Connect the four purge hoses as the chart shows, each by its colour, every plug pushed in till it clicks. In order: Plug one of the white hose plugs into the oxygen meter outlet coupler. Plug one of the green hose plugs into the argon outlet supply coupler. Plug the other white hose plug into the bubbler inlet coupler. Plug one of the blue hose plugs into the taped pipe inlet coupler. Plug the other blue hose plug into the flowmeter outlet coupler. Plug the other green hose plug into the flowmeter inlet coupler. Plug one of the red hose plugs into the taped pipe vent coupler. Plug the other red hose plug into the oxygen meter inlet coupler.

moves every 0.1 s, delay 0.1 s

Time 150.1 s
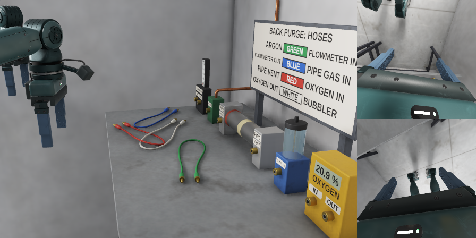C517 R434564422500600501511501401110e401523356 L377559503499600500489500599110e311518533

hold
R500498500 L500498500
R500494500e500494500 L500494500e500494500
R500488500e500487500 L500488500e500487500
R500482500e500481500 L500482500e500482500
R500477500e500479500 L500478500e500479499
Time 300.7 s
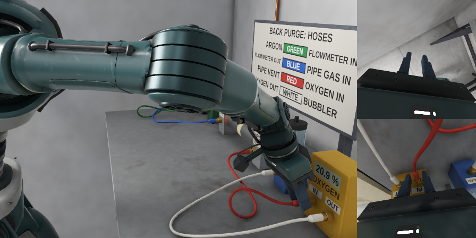C517 R568595405540591510476500597028e507515344 L332572588518591537589500455028e320488500

R497492499
R493485498
R489479497500500500540
R483475496500500500540e491486485
R477474494500500500536
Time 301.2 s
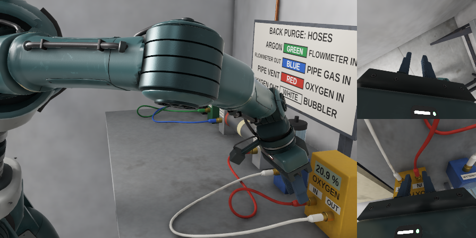C517 R565589404540591510476500597033e505512340 L333572588518591537589500455028e320488500

R470473493
R465474491
R464476491
R467479492
R476484494
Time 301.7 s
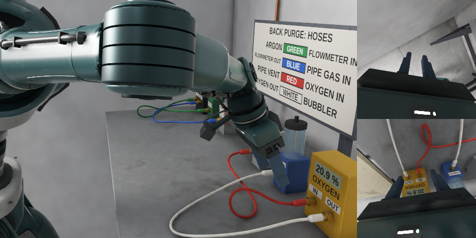C517 R549575400541591511475500597069e497508328 L333572588519591537589500455028e320488500

R485490496
R493496499
R497499500
hold
hold
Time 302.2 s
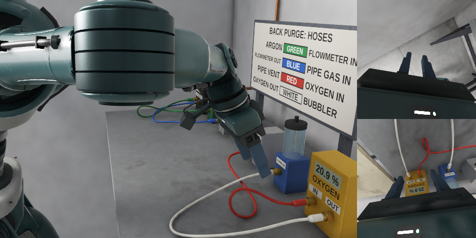C517 R541570398541591510475500597069e493507324 L333572588518591537589500455028e320488500

hold
hold
hold
hold
hold
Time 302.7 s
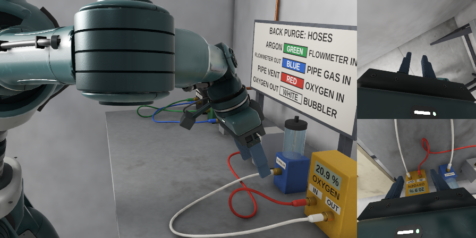C517 R541570398541591510475500597069e493507324 L333572588518591537589500455028e320488500

hold
hold
hold
hold
hold
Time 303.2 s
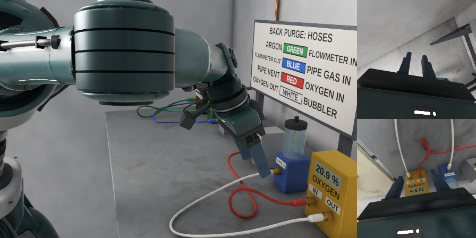C517 R541570398541591510475500597069e493507324 L333572588518591537589500455028e320488500

done
